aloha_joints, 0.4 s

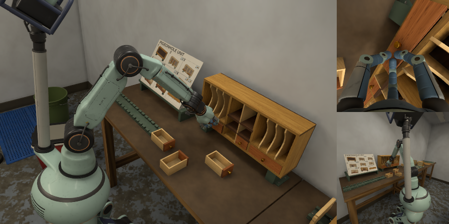R joints 32 21 103 64 19 -75, 553 -286 121, 63 -13 -77, 75 -15 64, 8, tips 0 -12 147, 10 5 146, -10 6 146. Torso joints 230. Base. Camera -446 -825 943, 63 53 -57, 67 -74 6
[0.559, 0.373, 1.794, 1.113, 0.330, -1.308, 0.05, 0.000, -0.012, 0.147, 0.010, 0.005, 0.146, -0.010, 0.006, 0.146, 0.230, 0.000, 0.000, 0.000]

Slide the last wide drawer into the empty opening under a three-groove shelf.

[0.550, 0.401, 1.745, 1.059, 0.333, -1.246, 0.06, 0.000, -0.012, 0.146, 0.011, 0.007, 0.147, -0.011, 0.006, 0.146, 0.230, 0.000, 0.000, 0.000]
